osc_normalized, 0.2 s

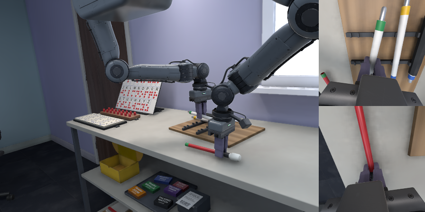R 187 -212 21, 0 8 -100, 100 0 0, 12. L 384 -3 80, 0 0 -100, 94 -33 0, 14. Base. Camera -459 -585 358, 69 70 -21, 70 -71 -8

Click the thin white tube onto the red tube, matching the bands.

[0.000, 0.000, 0.000, 0.000, 0.000, 0.000, 1.00, -0.123, 0.053, 0.004, 0.005, 0.001, -0.450, 0.99, 0.000, 0.000, 0.000]
